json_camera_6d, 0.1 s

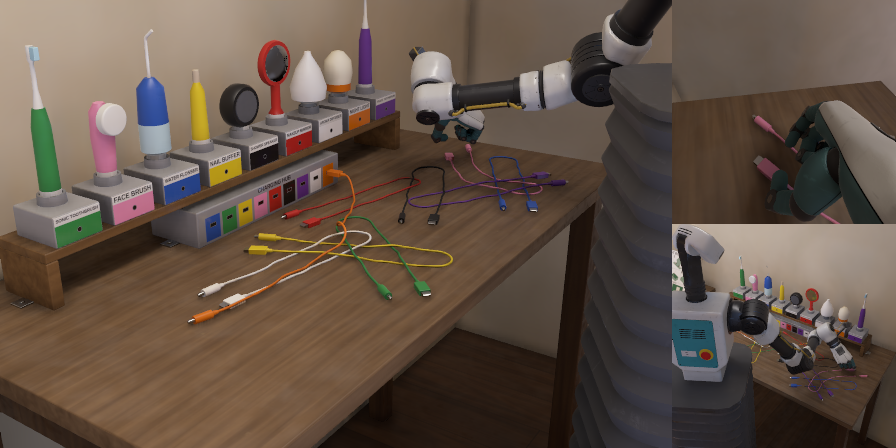R 245 -173 1727, -14 67 73, 94 -14 31, 16, tips 17 25 106, 17 69 108, 6 44 74, -10 40 65, -21 38 59. Base. Camera 533, -1 -93 -38
{"arm": {"position": [0.245, -0.173, 1.727], "rotation": [-0.311, -0.727, 0.612, 0.940, -0.142, 0.309], "gripper": 0.016, "thumb": [0.017, 0.025, 0.106], "index": [0.017, 0.069, 0.108], "middle": [0.006, 0.044, 0.074], "ring": [-0.010, 0.040, 0.065], "little": [-0.021, 0.038, 0.059]}, "base": [0.000, 0.000, 0.000]}

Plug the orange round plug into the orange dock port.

{"arm": {"position": [0.243, -0.173, 1.726], "rotation": [-0.319, -0.725, 0.610, 0.937, -0.145, 0.317], "gripper": 0.016, "thumb": [0.017, 0.025, 0.106], "index": [0.017, 0.069, 0.108], "middle": [0.007, 0.043, 0.074], "ring": [-0.010, 0.040, 0.065], "little": [-0.021, 0.039, 0.060]}, "base": [0.000, 0.000, 0.000]}
